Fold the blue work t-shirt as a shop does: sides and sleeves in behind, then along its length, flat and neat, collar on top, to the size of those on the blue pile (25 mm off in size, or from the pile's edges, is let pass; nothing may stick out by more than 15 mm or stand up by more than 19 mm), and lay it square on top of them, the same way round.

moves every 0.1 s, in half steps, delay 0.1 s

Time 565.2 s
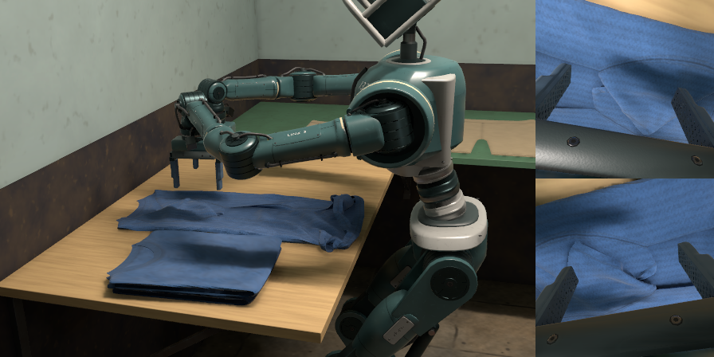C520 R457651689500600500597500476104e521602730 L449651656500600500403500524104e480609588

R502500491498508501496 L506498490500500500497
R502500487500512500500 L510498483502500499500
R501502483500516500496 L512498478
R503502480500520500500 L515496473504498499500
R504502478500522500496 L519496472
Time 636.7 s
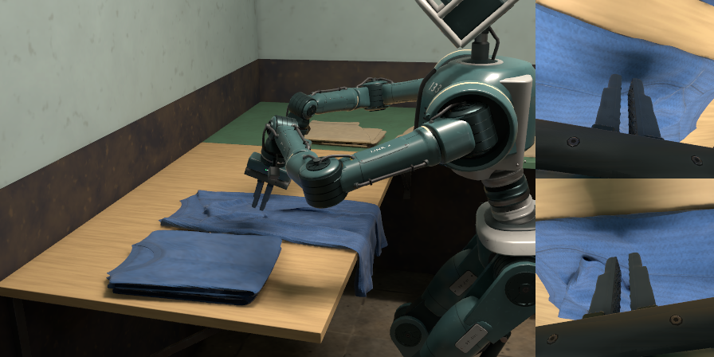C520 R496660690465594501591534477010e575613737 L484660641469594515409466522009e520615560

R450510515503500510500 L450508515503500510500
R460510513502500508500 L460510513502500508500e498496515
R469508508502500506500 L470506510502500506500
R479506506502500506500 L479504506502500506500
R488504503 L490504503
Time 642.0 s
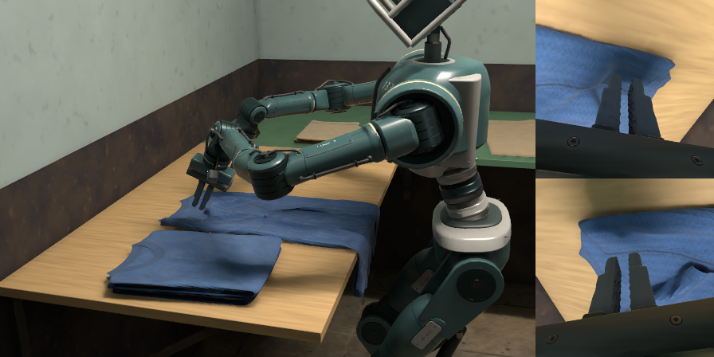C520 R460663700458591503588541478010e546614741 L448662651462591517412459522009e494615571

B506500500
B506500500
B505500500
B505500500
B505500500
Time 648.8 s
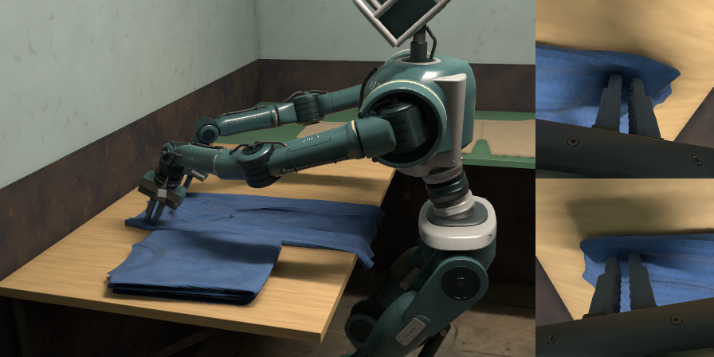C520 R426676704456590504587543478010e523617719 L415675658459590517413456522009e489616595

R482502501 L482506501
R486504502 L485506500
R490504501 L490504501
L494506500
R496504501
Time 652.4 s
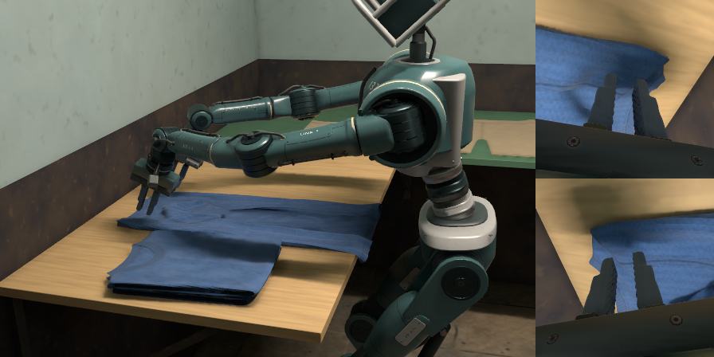C520 R425666704460591503589540478019e521612718 L413665657464592517411461522018e487611595

R568470482495500489500 L567470480499502488500
R571476481495500489503 L571476479499500488503
R573480478495498489500e527496545 L573482478499500488500e498500445
R575482478495498489503 L573484478499500488503
R575486478497500488500 L575486478499500488500
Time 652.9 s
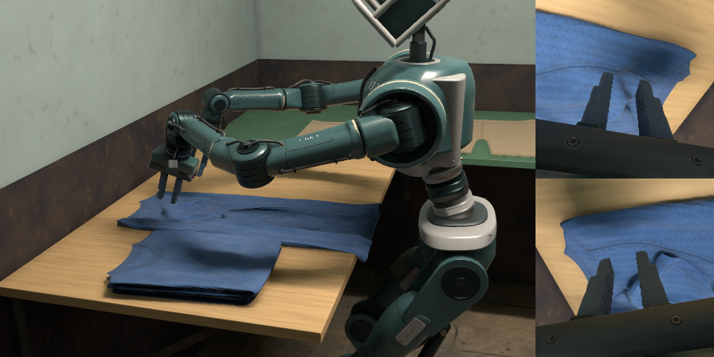C520 R444656698469595498593530477028e530611734 L433656651474595516407471523028e486612576

R577490477497500488504 L575490478499500488504
R577494477495500489500 L575494478499502488500
R577496477495500489505 L575498478499502488504
R575500478497500488500 L575498478499500490500
R575500480497500490504 L574498476497500490504
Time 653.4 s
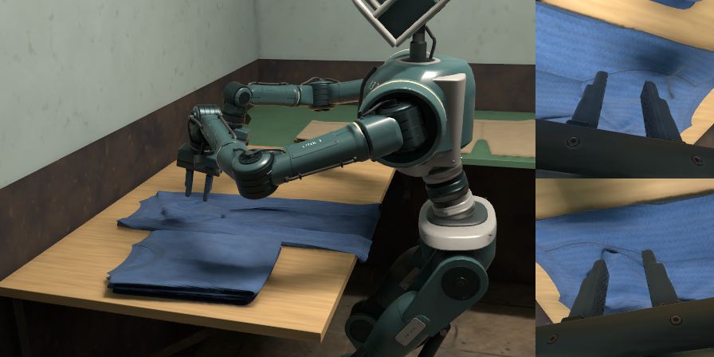C520 R463654693477597495595521476037e536612740 L451654645483597515405480524036e487614567

R577500479497500490500e525500524 L574498476497500490500
R577500479497500490504 L575500478498500492505
R575498480498500492500 L575500478498500492500e507500471
R575500480498500492505 L572498476497500490504e507500473
R575500480497500490500 L572498474497500490500
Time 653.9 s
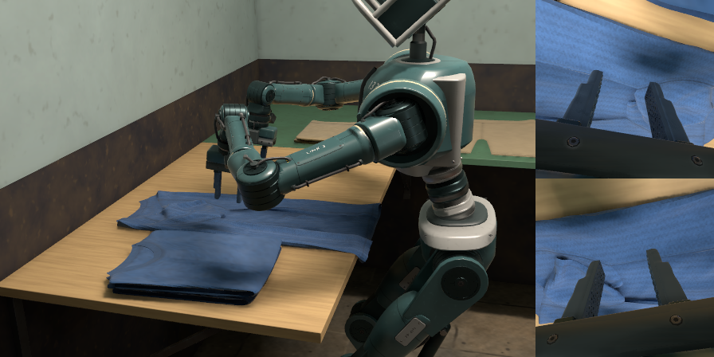C520 R483653688484599494596514476045e542613746 L471653639490599514404487524045e489616559

R575500478497498490504 L572500476498500492504
R575500480497500490500 L572502476498500492500
R573500480498500492503 L572500476497500490503
R568500484498500492500 L567500478498500492500
R560500484498500492500 L559500480498500494500
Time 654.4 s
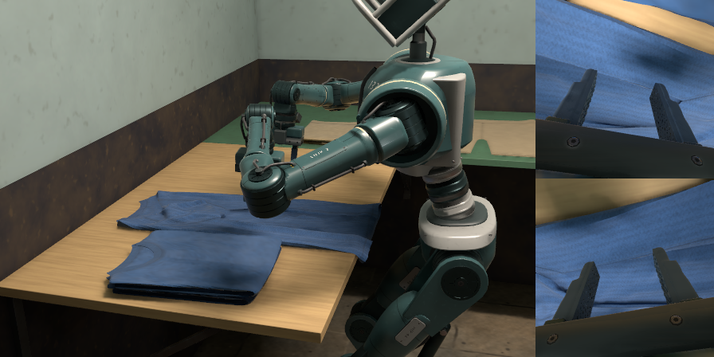C520 R505653682492599492597506476057e549615750 L492653631498599511403495524056e492618552

R550500486498500494500 L549500483498500494500
R541500489499500496503 L540500487498500494504
R531502494499500496500 L530500490
R523502494 L523500492499500496500
R514500496
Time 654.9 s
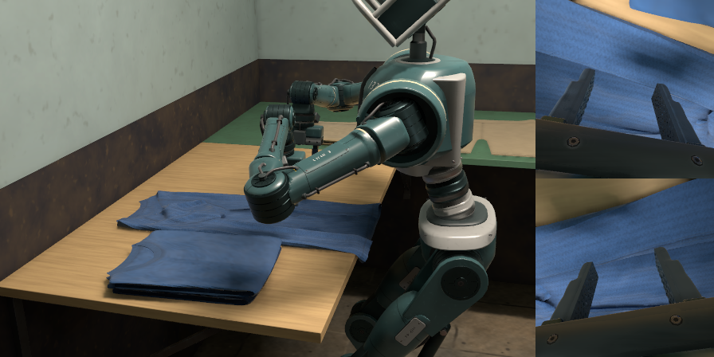C520 R517653679496599490597501475060e551615751 L504653627502599510403499524060e494619549

R504500499499498498500
L500500500
hold
B499500500
B491500500
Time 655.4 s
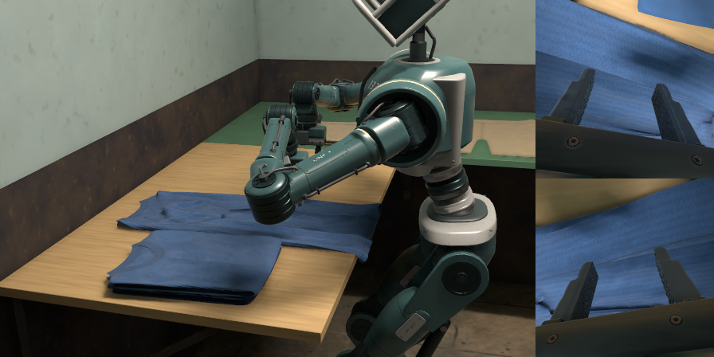C520 R518653679497599490597500476060e551616751 L505653627503599510403500524060e494619549

B477500500
R504498499 B461500500
B450500500
B445500500
B447500500
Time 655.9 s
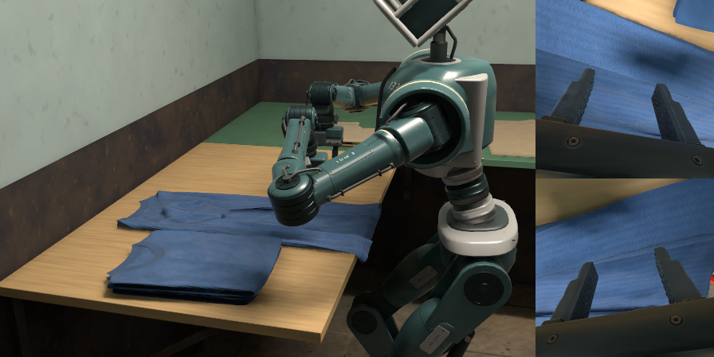C520 R535653674497599490597500476060e571616746 L522653622503599510403501524060e514619544

B454500500
B466500500
B482500500
hold
hold
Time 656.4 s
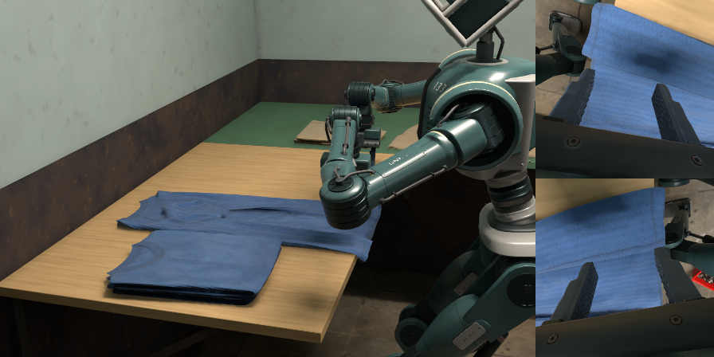C520 R553652669497599490597501476060e586615742 L540653617503599510403500524060e529619540

hold
hold
hold
hold
R500502500500504500500 L499500498500496500500
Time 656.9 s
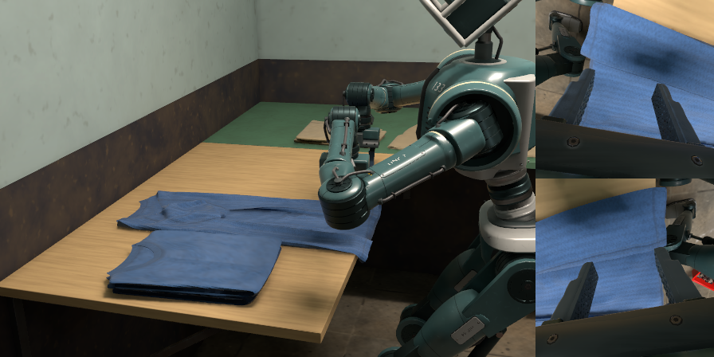C520 R552653670497599490597500476060e585615742 L539653618503599510403500524060e528619540

R501504498500508500500 L499500498500492500500e498488494
R501506496499514498500 L501502496499486498500
R501508496499518498497 L501502496499482498497
R500510494499522498500 L500502494499478498500
R502510493499526498500 L500502492499474498496
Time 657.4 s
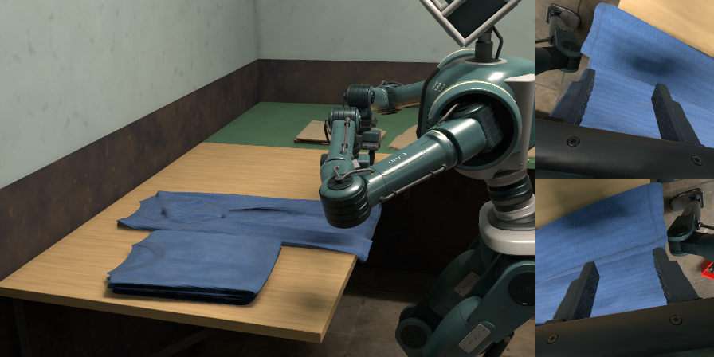C520 R552655669497599490593499463057e585617741 L539653617503599510401502510057e528618539

R502512493499530498500 L500502492499470496500
R504514491501532498497 L499502490499468496500
R504514491501534498500 L499502490499466496500
R502514491499534498500 L501502489499466498497
R502516491499534498500 L502502491499466498500
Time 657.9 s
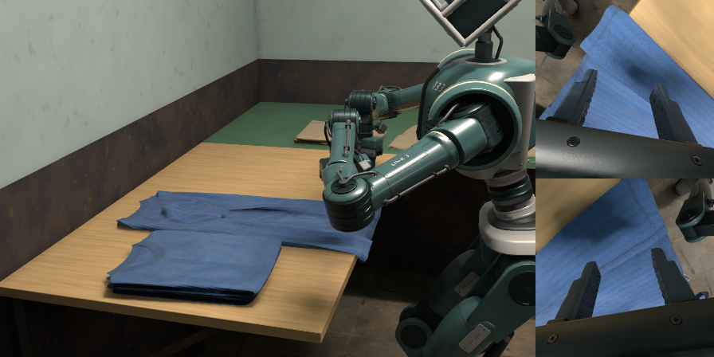C520 R553658667497600492579498439054e584619739 L539654614503599510402505483053e530619536

R502516491499534498496 L501502489499466496500
R502514491499534496500 L499502490499466496500
R502514491499534496500 L499502490499468498497
R504514491499534498500 L499502490499468498500
R504514491499534498496 L501504489499466496500
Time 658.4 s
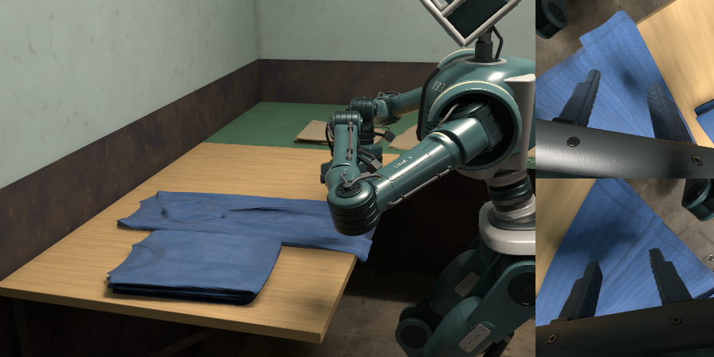C520 R554662664497600493553495416050e583624737 L539654611502599510413507451049e532620533

R504514491499532498500 L501504489499466496500
R502514493499532498500 L500502492499466496496
R502514491499534498500 L500502492499466496500
R502514491501534496497 L501502489499466496500
R502514491501534498500 L501502489499468498500
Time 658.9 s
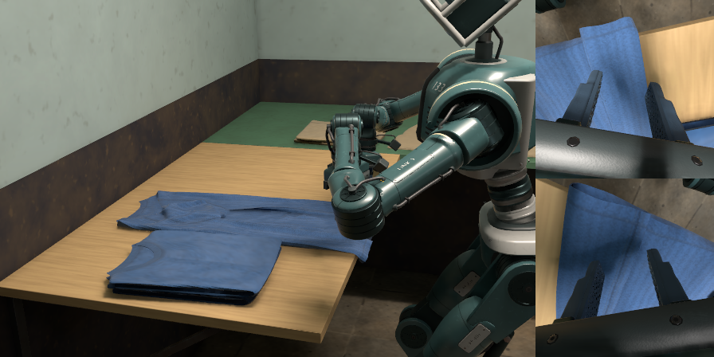C520 R555666662497600493527494404043e583628735 L539655609503599510431509428045e533620531

R504516491499534498500 L499502490499468498497
R504516491499534498500e500512494 L499502490499466496500
R502514493499534498497e495500495 L501502489499466496500
R502512493499530498500e498502499 L502502491499470498500
R502512493499528498500 L500502492499472498500
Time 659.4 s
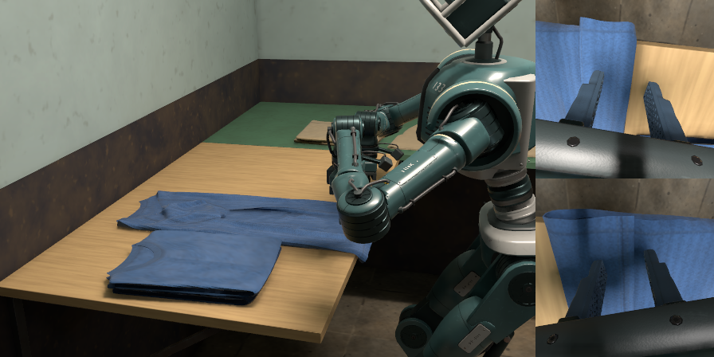C520 R555670659498600495496495400040e582631732 L539656606503599510457510410042e535621528

R502510493499524498500 L498502494499476498500
R500508494499520498500 L500502494499480498497
R501506496499514498500 L501502496499486498500
R501504498500510500500 L499500496499490498500
R500502500500506500500 L499500498
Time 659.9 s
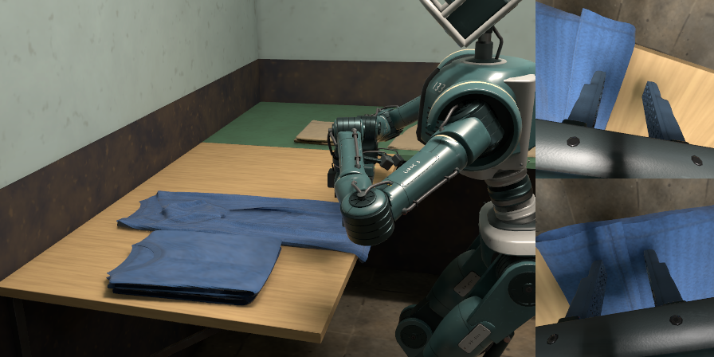C520 R556672658499600495477495403040e583633730 L539656605503599510474510404039e537621526

L500500500500498500500
hold
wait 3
R500502500
R500506500
R498508501
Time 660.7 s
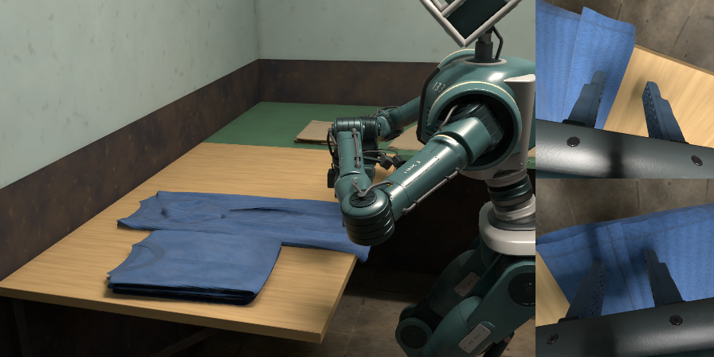C520 R556672658499600495476495403040e583634730 L539656604503599510476510403039e537621526

R499508502
R499508502
R497510503
R496510501
R498508501
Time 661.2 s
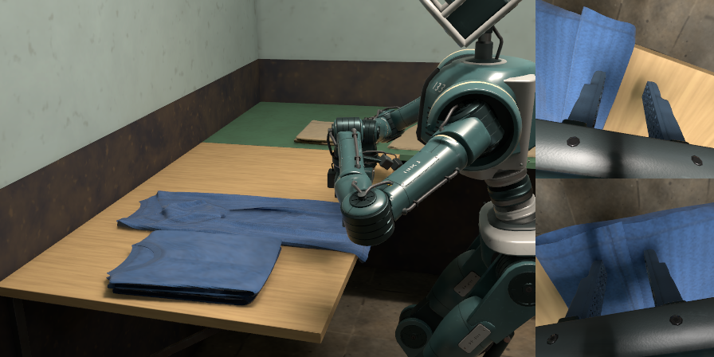C520 R555675658499600495476495403040e584634731 L539656604503599510476510403039e537621526

R499506502
R499506502
R498504501500500500497
hold
R500500500
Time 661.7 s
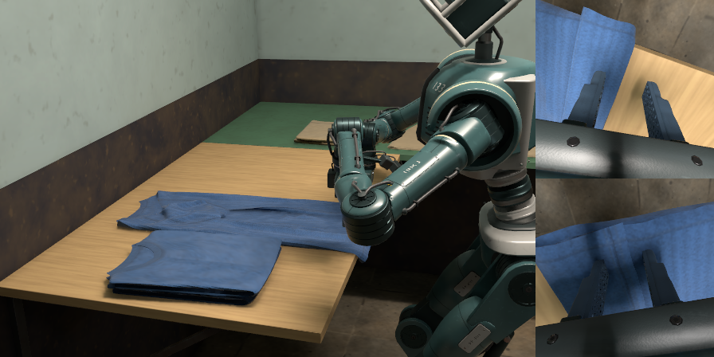C520 R555676659499600495476495403037e584635731 L539656604503599510476510403039e537621526

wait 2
R500502500504498499500
R500502500508498498500
R500502500508500498500e481490491
R500502500508500498500e480486495
hold
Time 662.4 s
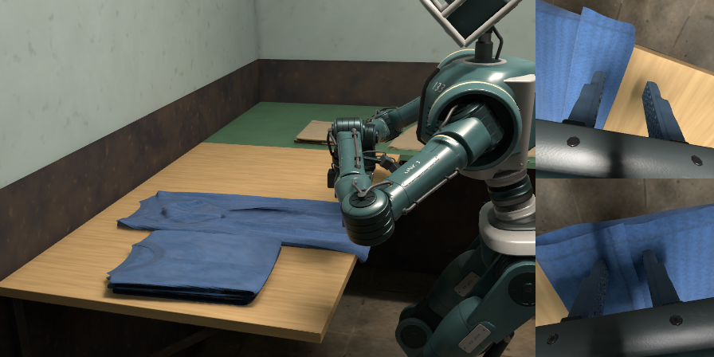C520 R555677659500600501476501403037e581633729 L539656604503599510476510403039e537621526

R500500500
hold
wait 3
R501500502500500500492
R501500504500500500490
R502500506
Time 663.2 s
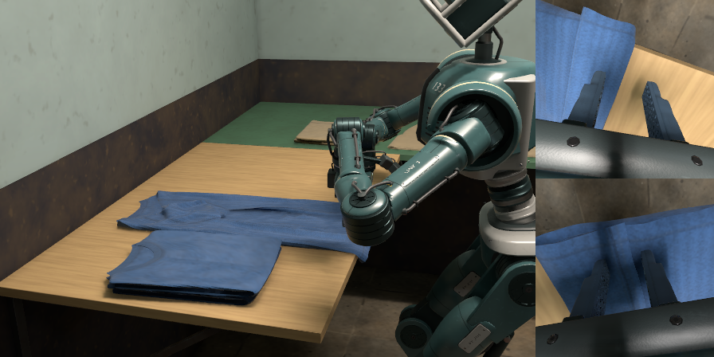C520 R555677659500600501476501403027e581633729 L539656604503599510476510403039e537621526

R502500506500500500490
R502500506500500500490
R502500506500500500497
R502502506
R502502506500500500494
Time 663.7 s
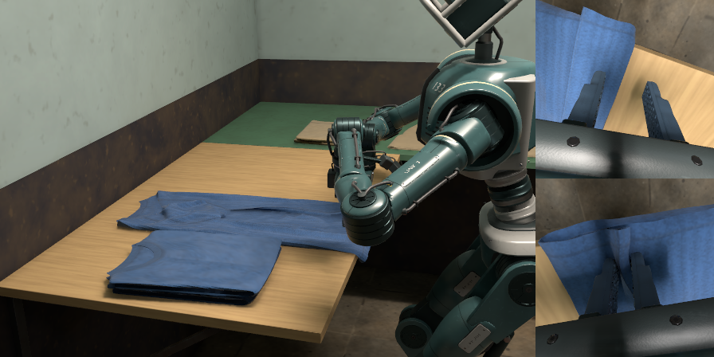C520 R555676661500600501477501403015e582632730 L539656604503599510476510403039e537621526

R502500506
R502500506500500500497
R502500506
R502500506
hold
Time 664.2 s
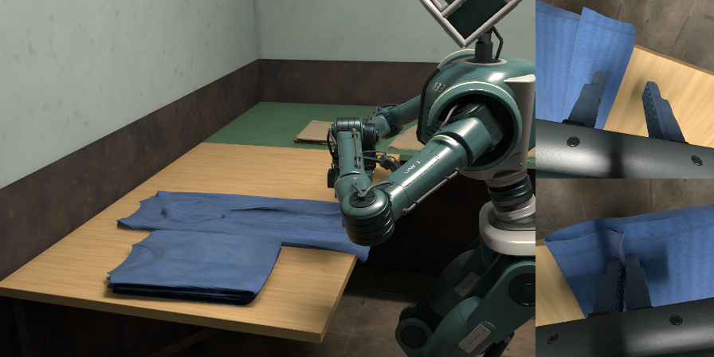C520 R556676662500600502477502403005e583632732 L539656604503599510476510403039e537621526

hold
R500502500499500498490
hold
R500500500
hold
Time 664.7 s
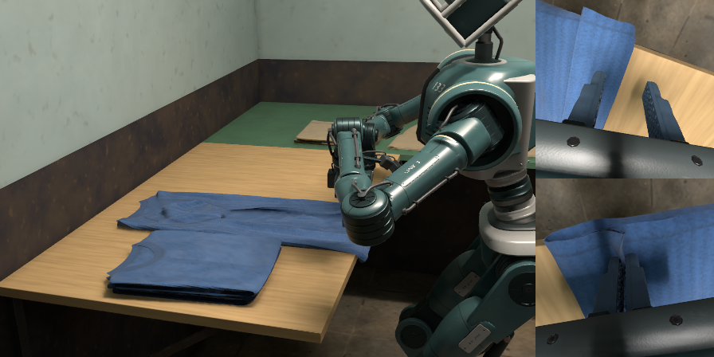C520 R556677663501600501477502403005e583632732 L539656604503599510476510403039e537621526

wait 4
R500498500
R500494500499502502500
R499488498
R499486496
R497486490e487490497
R496488486498502501500e484486496
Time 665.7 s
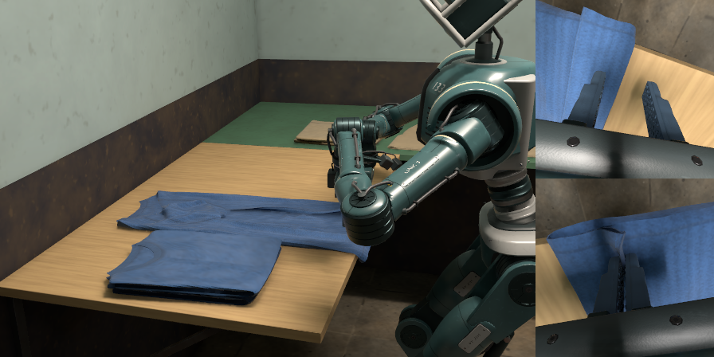C520 R556674662500600501476501403005e582631732 L539656604503599510476510403039e537621526

R495490483e481486493
R497496480e480490489
R497498480e480494487
R497498480
R495500481
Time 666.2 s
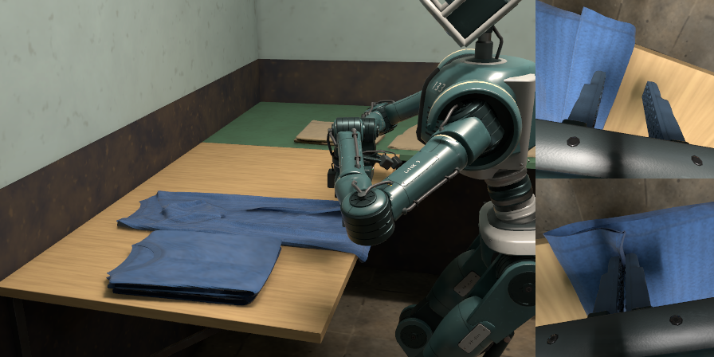C520 R555672658500600500475500403005e578628729 L539656604503599510476510403039e537621526

R494502479
R495506481
R497508482
R498510486
R499512488
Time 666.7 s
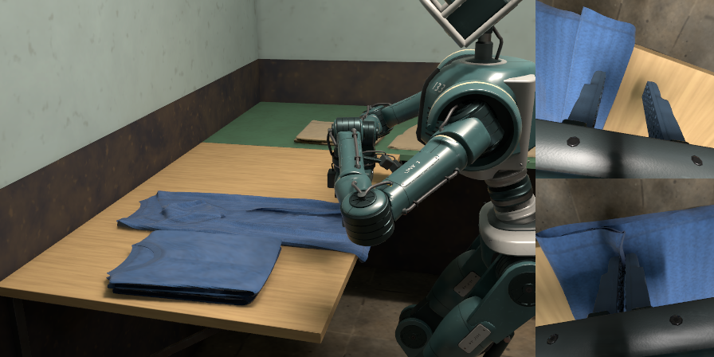C520 R554674652500600500475500403005e574630724 L539656604503599510476510403039e537621526

R497510490
R498506494
R499504498
hold
R500500500
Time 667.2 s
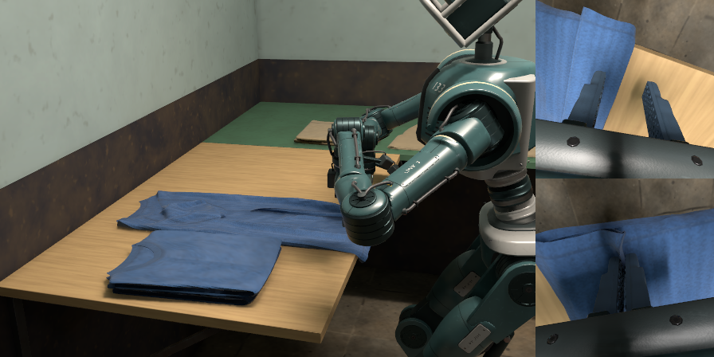C520 R553676650500600500475500403005e573631723 L539656604503599510476510403039e537621526

hold
hold
R499500498500498500510
R499502496
R498502494
R498502492498500501517
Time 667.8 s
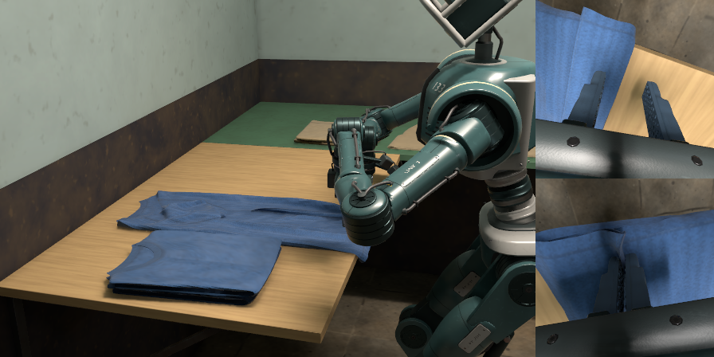C520 R553676650500600500476500403005e573631723 L539656604503599510476510403039e537621526

R498502492
R498500492500500500520
R497500490
R495500491500500500509
R496500493
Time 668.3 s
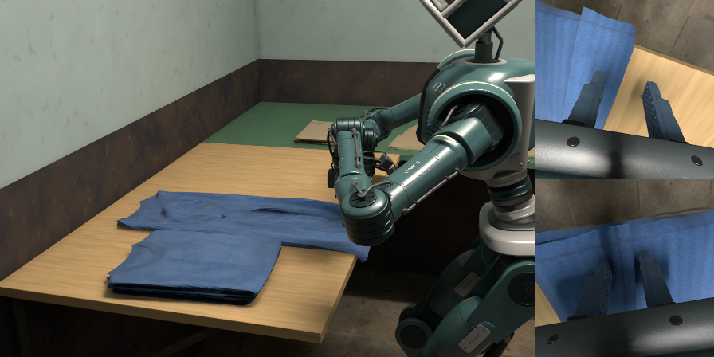C520 R552676648500600500476500403034e572632721 L539656604503599510476510403039e537621526

R498498492500500500504
R498498494
R499498496
hold
R499500498
hold
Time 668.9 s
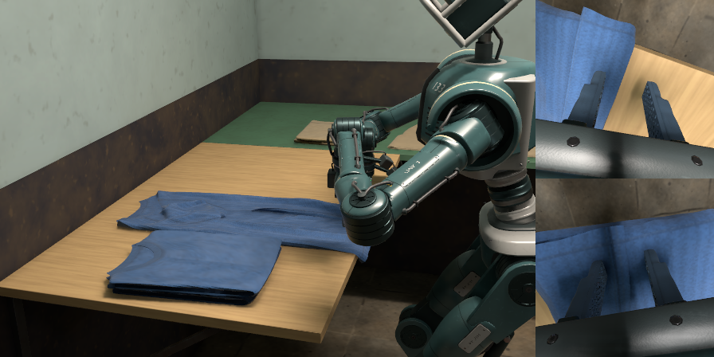C520 R552676646500600500476500403040e571632719 L539656604503599510476510403039e537621526

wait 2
R502492501
R502482501498500501500
R501474504e490474509
R502468506498500501503e485460512
R502464508498498501500e489464513
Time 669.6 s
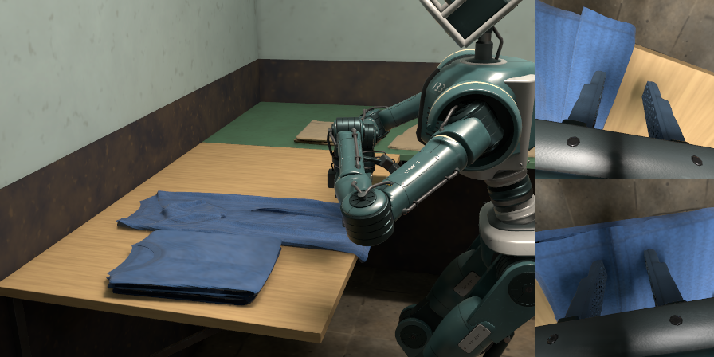C520 R552671647499600499476499403041e569627721 L539656604503599510476510403039e537621526

R505466509498494501500
R505474511500486500500
R503484512500480500500
R502488514500476500500
R504488514500474500500
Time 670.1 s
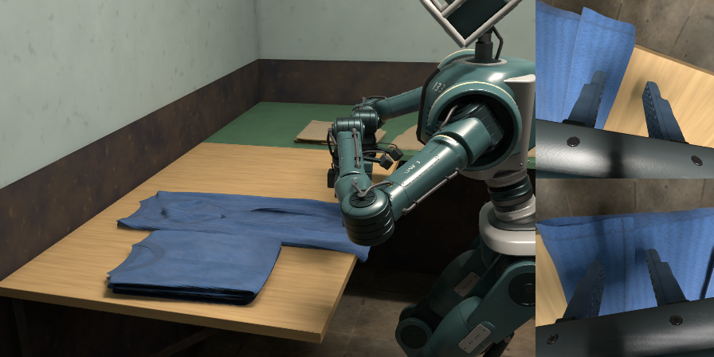C520 R553665649499600498485498401043e569623723 L539656604503599510476510403039e537621526

R504488515501472502500
R504490515501472502500
R504490515500472500500
R504490515500472500500
R503490518499474502500
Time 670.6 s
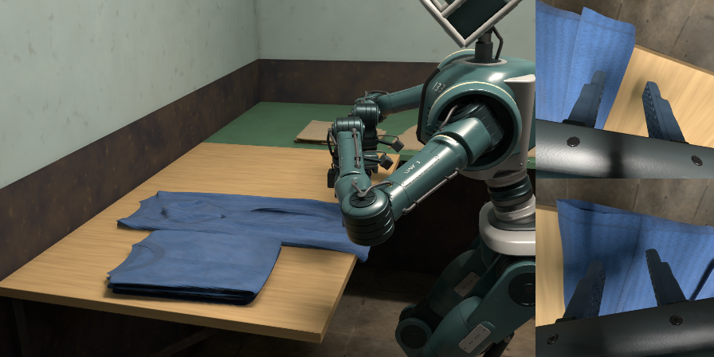C520 R554661653499600497513498401043e571619729 L539656604503599510476510403039e537621526

R503490518499474502500
R502492516500472500500
R502494516500472500503
R503494518500474500500
R503492518501474502500
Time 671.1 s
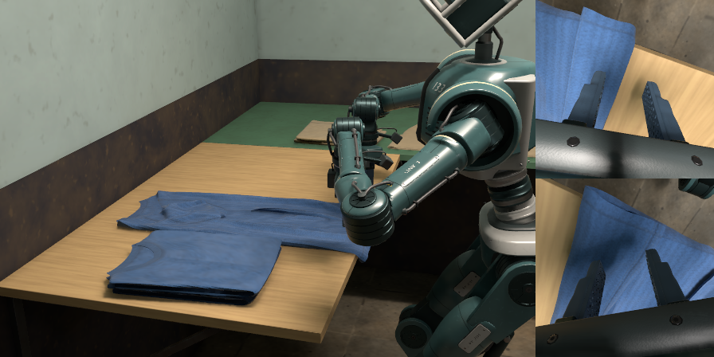C520 R555659658498600496538497408046e575616734 L539656604503599510476510403039e537621526

R503494518501472502500 L501504502
R503494518501472502500 L502506506
R501496518500474500500 L503510512498500501500
R501496518500474500500 L504514514
R501496520500472500500 L505516517498500501500
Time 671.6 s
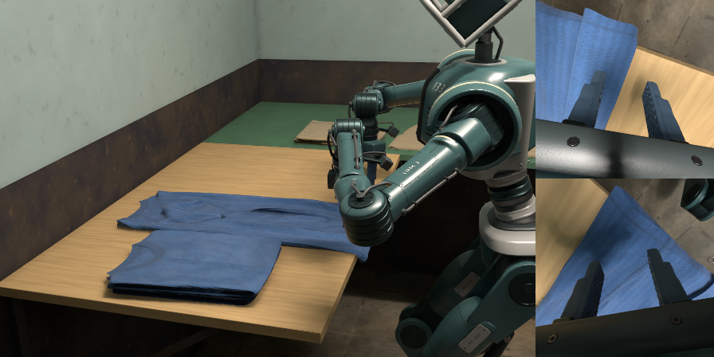C520 R555658663498600495558498419046e578614737 L540657606503600510476510403039e536622528

R501496520501472502500 L507516517496500501500
R501496520501474502500 L507518519
R501498520501474502500 L505518519496500501500
R501498520500472500500 L505520519496500501500
R500498523500472500503 L505518519e492504523
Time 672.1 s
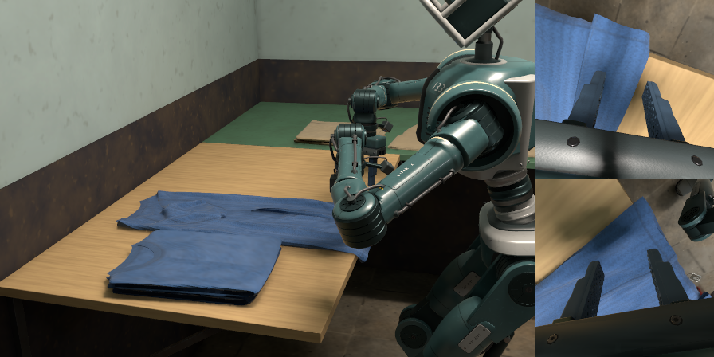C520 R556657669498600495579498438046e584612742 L541662611502600506476506403039e534627535

R500498523501474502500 L505518519498500501500e489500522
R499498521499474502500 L503518520497500503500e488500524
R499498521500474500500 L505518519e493506527
R499498521500476500500 L505518519496500501500e495510526
R501500518500480500500 L505520519e496512524
